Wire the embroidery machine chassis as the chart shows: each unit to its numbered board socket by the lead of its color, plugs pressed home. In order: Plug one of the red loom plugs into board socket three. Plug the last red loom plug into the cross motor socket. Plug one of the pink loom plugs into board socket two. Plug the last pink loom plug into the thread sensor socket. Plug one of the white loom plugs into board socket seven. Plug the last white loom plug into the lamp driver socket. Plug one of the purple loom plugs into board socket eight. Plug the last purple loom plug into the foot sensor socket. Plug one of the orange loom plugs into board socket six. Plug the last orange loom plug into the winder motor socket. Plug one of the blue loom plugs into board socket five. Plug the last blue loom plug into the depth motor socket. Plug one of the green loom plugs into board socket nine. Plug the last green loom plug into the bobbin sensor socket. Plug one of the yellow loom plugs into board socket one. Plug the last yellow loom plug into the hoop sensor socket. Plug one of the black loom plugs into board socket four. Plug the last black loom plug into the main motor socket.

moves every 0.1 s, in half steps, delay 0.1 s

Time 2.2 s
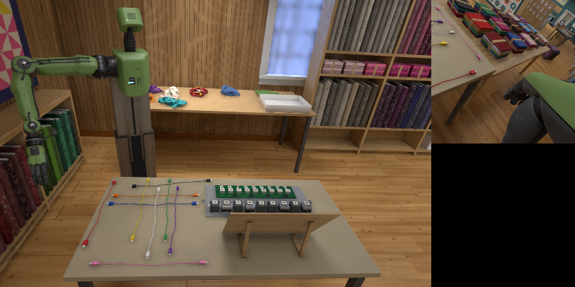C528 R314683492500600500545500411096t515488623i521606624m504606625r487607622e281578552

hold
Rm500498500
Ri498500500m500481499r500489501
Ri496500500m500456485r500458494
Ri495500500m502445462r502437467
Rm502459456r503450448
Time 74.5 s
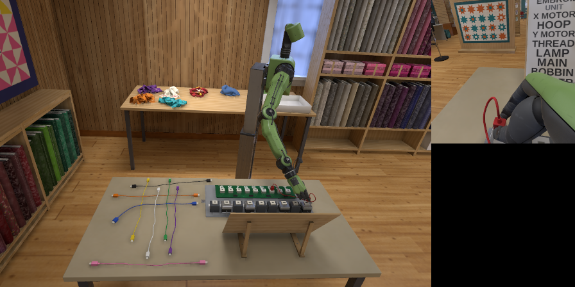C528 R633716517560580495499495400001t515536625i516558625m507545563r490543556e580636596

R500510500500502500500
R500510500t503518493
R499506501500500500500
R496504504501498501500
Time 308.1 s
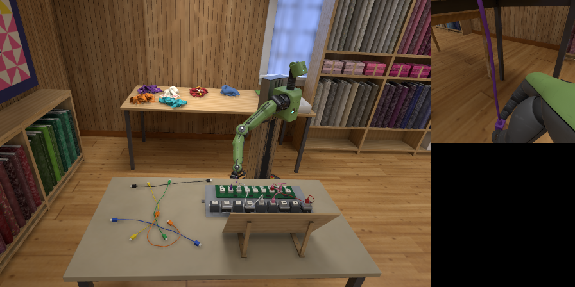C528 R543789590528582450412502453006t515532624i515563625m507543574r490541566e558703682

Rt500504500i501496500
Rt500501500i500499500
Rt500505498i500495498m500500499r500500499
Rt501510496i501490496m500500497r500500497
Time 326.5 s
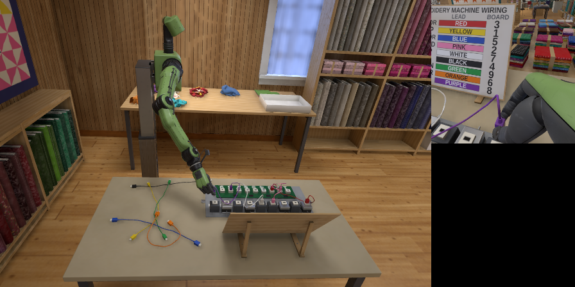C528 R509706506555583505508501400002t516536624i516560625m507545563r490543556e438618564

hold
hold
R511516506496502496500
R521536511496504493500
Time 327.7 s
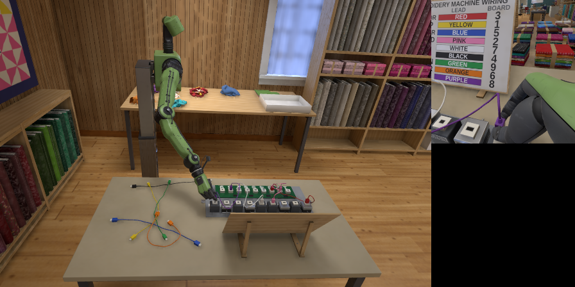C528 R512716508558581502506498400002t516536624i516560625m507545563r490543556e439634571

R500510500
R500510500t502517494i503483494
R497506503
R494504505
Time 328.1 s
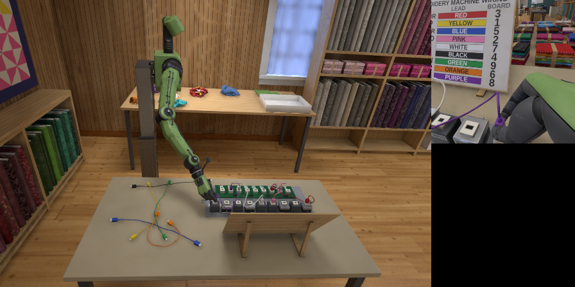C528 R512718508559581502506498400001t516536624i516559625m507545563r490543556e439636572

R494504505503500500500
R493504507
R491504508501500501500
R494504508501500501500
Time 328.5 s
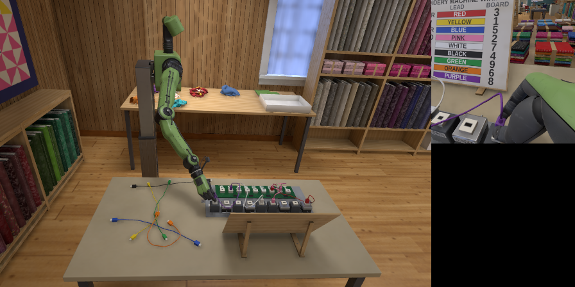C528 R511718509558581503506499400001t516536624i516560625m507545563r490543556e438635571

hold
hold
R500504503
R503506500500498500500
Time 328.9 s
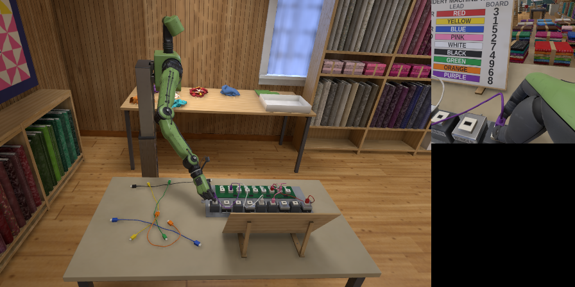C528 R510718509558581503506499400001t517537624i516560625m507545563r490543556e438634571

R503508497497498500500t501516494i503482493
R503510497497498500500
R501512499
R500514500500498500500
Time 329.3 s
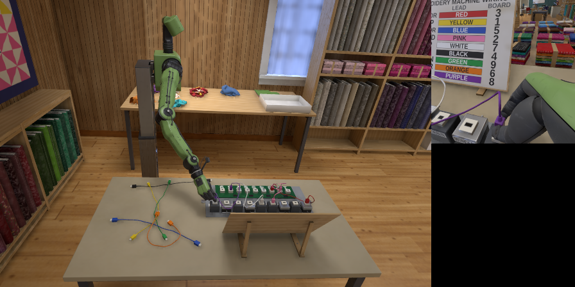C528 R511718508558581502507497400001t518536624i516559625m507545563r490543556e439636572

Rt498516494
hold
hold
R500510500500488500500
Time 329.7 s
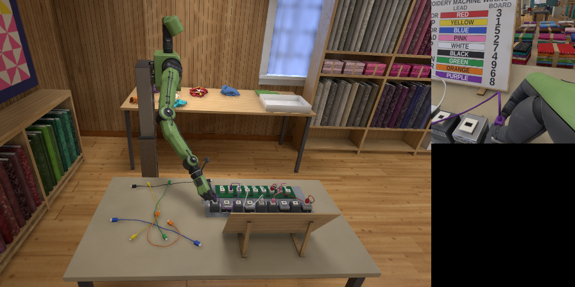C528 R511718508559581503508497400001t518536624i517559625m507545563r490543556e440637572

R500508500499478499500
R500510500497482500500
R499512501499496501500
R500512503503524503500
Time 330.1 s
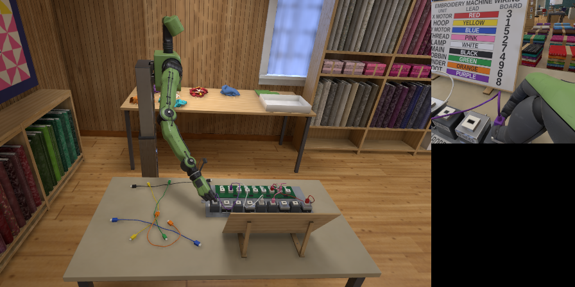C528 R511718508558581508519496402001t518536624i516559625m507545563r490543556e441638573

R500512506503546503500
R500514506501536501500
R499514501501512501500
R499514499501488501500
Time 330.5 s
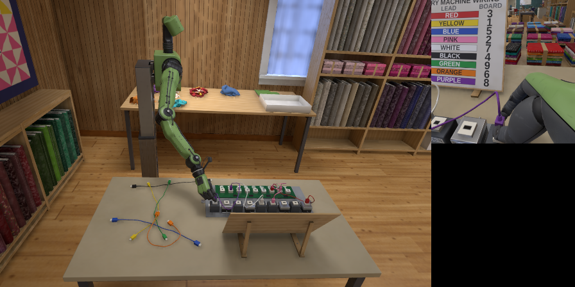C528 R511718509558581496497497400000t517537624i517560625m507545563r490543556e439637572

R497514497501476501500
R499514499500482500500
hold
Rt497515495
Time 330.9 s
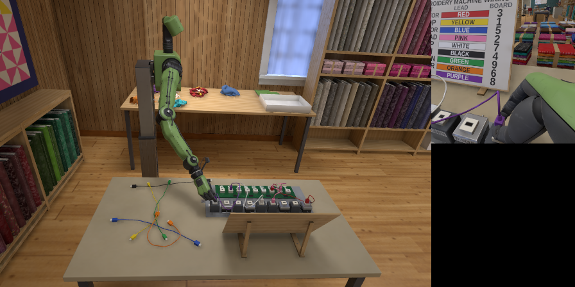C528 R511718508558581503509497400001t518537624i517560625m507545563r490543556e440637572

hold
R499510501
R500496500501504501500t497512496i502485495
R501478499503506500500t497511496i502486495
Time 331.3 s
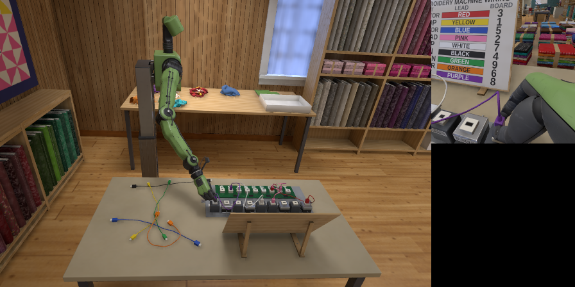C528 R511718509558581503509497400001t517536624i517559625m507545563r490543556e440637572

R501462499503504500500t498511497i501487496
R500458503t501510497i501488496
R500474506501500501500t503510497i501489496
hold
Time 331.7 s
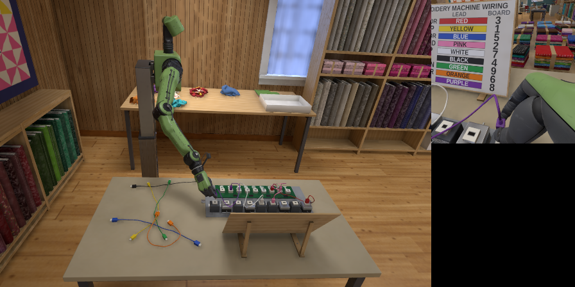C528 R512711508558582503506499400002t513535624i516559625m507545563r490543556e438628567

Ri501490496
R500500500t502510497
hold
hold
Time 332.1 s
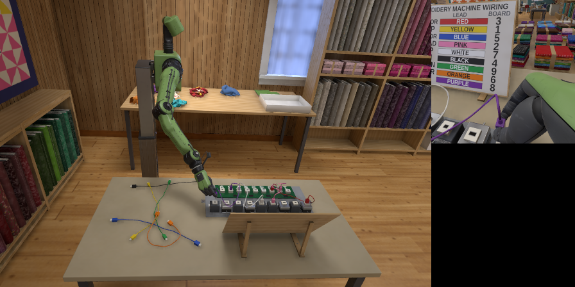C528 R512711509558582503506499400002t514535624i516559625m507545563r490543556e437626567

hold
R500500500
R499496496497506500500
R499488490494516500500
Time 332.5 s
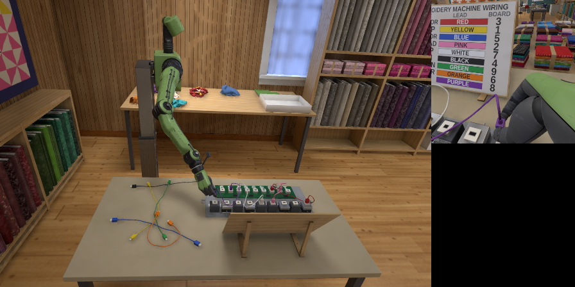C528 R511711508558582502506499400002t514535624i516559625m507545563r490543556e437626567

R496488487490528498500
R488492484487540498500t503510497i501491497
R483498488484548498500
R479500495486552500500
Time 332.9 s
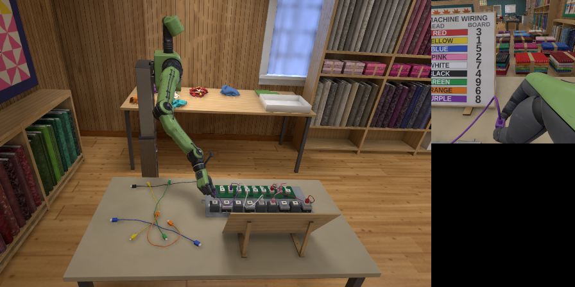C528 R510708504557580482481491402002t515535624i516559625m507545563r490543556e438626567

R473498506487552501500
R468496516489554502500
R467494526490554504500
R466492537491552505500
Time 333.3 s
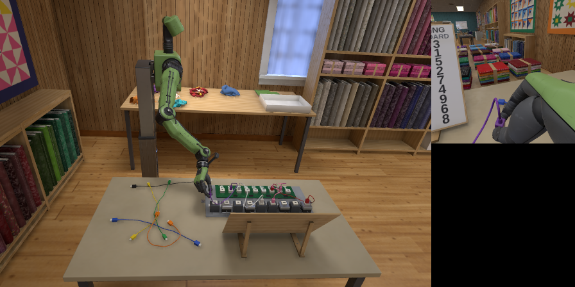C528 R503708505543577453445482419002t516535624i516559625m507545563r490543556e440635571

R468492541493548507500
R473492542496540507500
R483494532498526504500
R494496514
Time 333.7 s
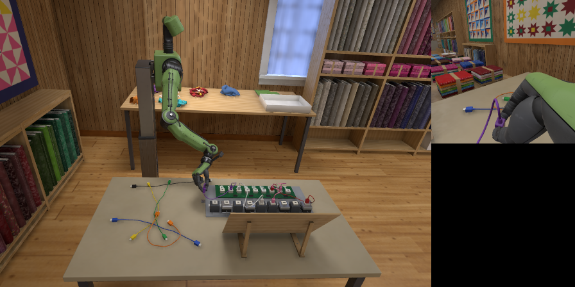C528 R496707513522576439423475441002t516535624i516559625m507545563r490543556e443642576

R497498503500502500500
hold
hold
B503500499
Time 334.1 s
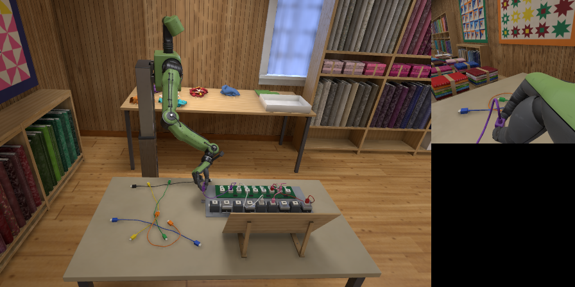C528 R496707514520576438422475443002t516535624i516559625m507545563r490543556e444643577

B511500496
B523500491
B535500486
B545499482
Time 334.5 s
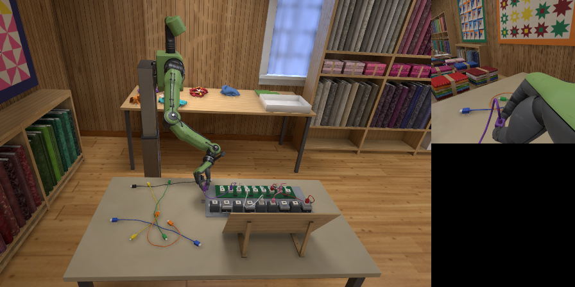C528 R500706514519576438420475445002t516535624i516559625m507545563r490543556e451643577

B553499479
R500500500 B559499478
R499500499500502500500 B563499476
B564498475
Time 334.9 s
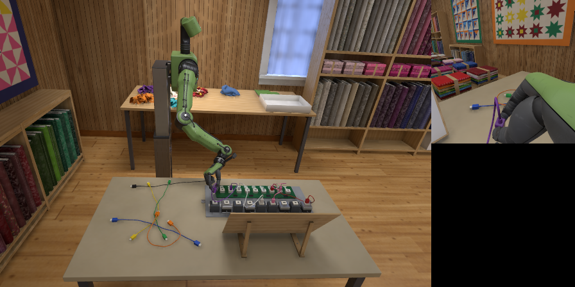C528 R512707513515576437417475450002t516535624i516559625m507545563r490543556e463643579

B563498475
B559499478
B554499481
B546499483
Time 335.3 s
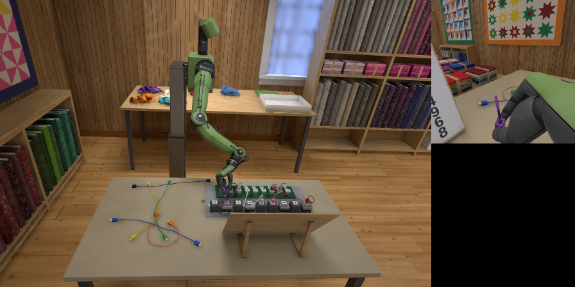C528 R526707510510576436414475456002t516535624i516559625m507545563r490543556e483643579

R499498501 B536499486
B525500491
B512500497
B507500496
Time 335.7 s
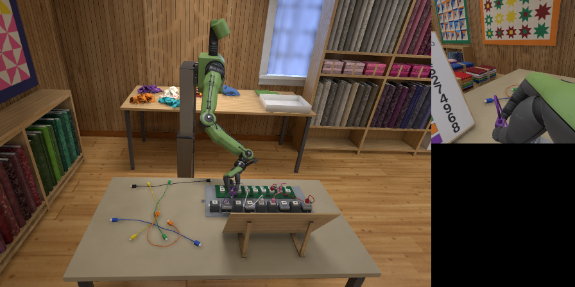C528 R534707508508576436412475460002t516535624i516559625m507545563r490543556e494643579

B512500489
B524499478
R506502500 B536499467
R507502499 B546498459
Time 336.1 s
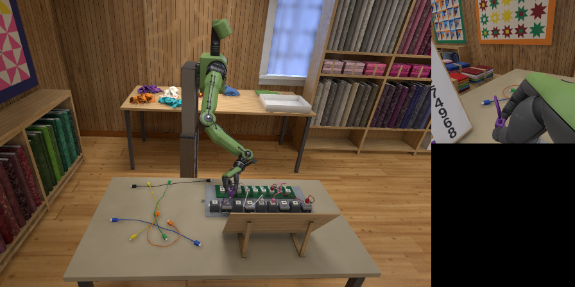C528 R531706505504576435410475465002t516535624i516559625m507545563r490543556e498643578

R504502499 B554498453
B560497448
B563497444
B564496443
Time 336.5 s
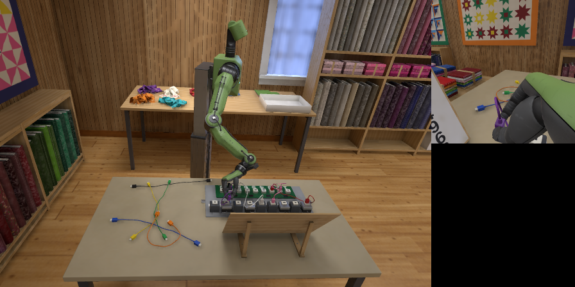C528 R528706499495576435406475478002t516535624i516559625m507545563r490543556e503643576

B562496445
B558497450
B552497456
B543498462
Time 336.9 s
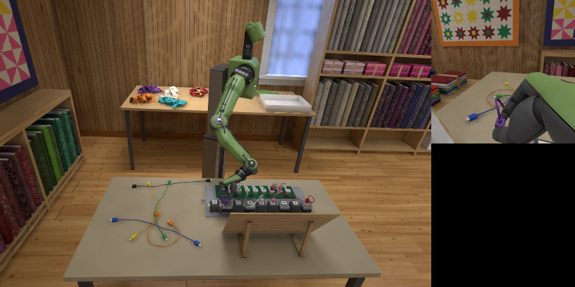C528 R523707492484576437403475494002t516535624i516559625m507545563r490543556e511643572

B533499472
R497498503 B521499483
R500496503 B509499492
B497499500
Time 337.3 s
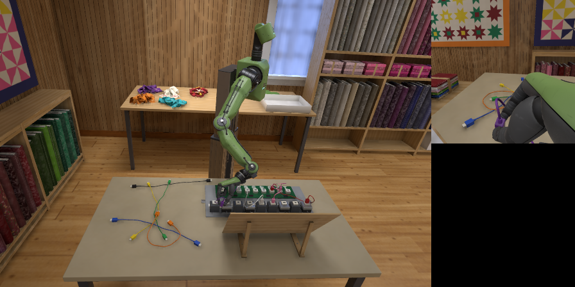C528 R520707488479576438403475501002t516535624i516559625m507545563r490543556e515643569

R497498503 B486499505
B475499508
B466499510
B457499513
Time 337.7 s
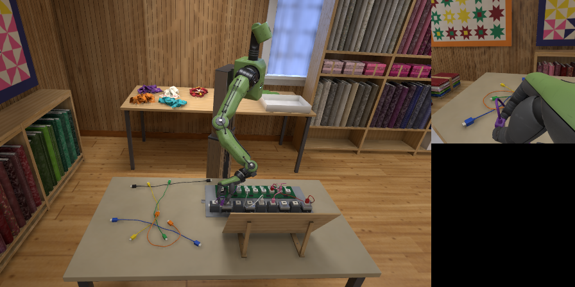C528 R519707491481576438403475498002t516535624i516559625m507545563r490543556e513643571

B450499517
B443499522
R499498501500498500500 B438499526
B435498528
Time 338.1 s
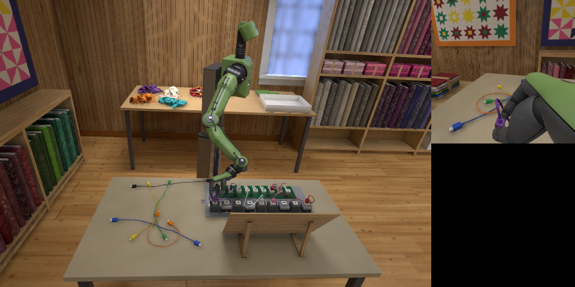C528 R510707498486576437404475492002t516535624i516559625m507545563r490543556e500643577

B434498529
B432498529
R501500499 B434498528
B437498527
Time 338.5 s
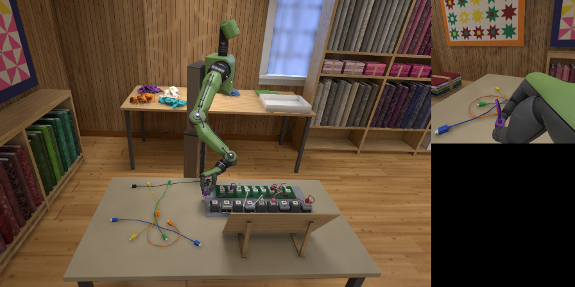C528 R498706507493576436405475481002t516535624i516559625m507545563r490543556e477643585

B442499524
B448499522
B455499520
B464499515
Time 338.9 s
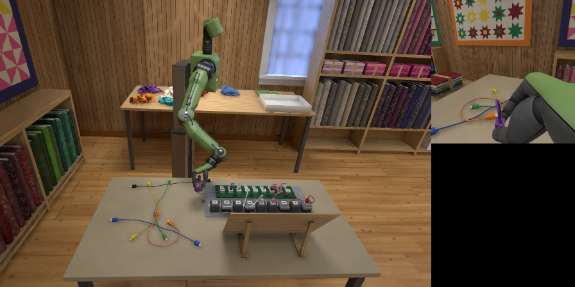C528 R489706512497576435406475475002t516535624i516559625m507545563r490543556e465643589

R503502500 B473500510
B484500506
B494500503
hold
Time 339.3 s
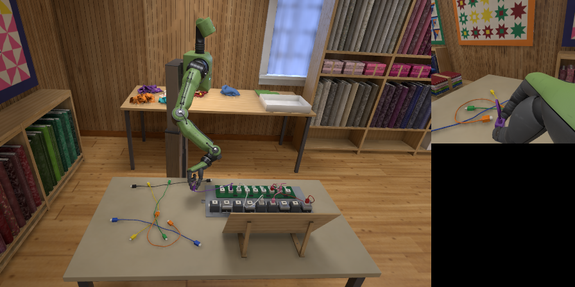C528 R484706515499576435407475472002t516535624i516559625m507545563r490543556e457643591

hold
hold
hold
R496498501
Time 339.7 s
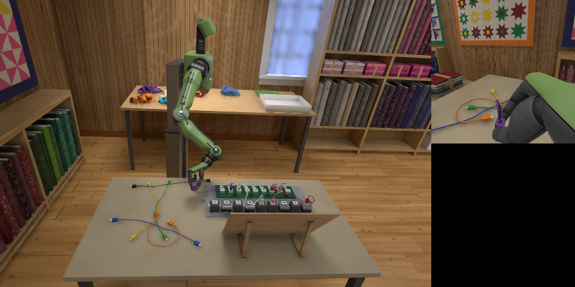C528 R485707515499576435407475472002t516535624i516559625m507545563r490543556e457643591

hold
hold
hold
R500510500e500510500
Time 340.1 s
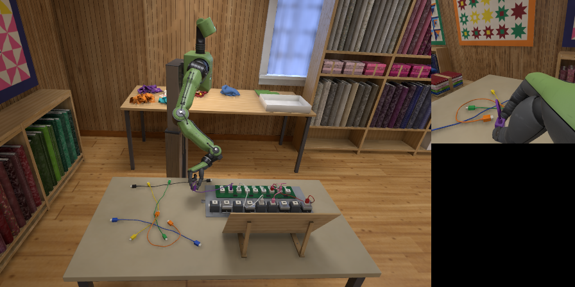C528 R485707515499576435407475472002t516535624i516559625m507545563r490543556e457643591

R499526501e500526500
R500542500e501540501
R503550500e501546501
R503554500e503548503
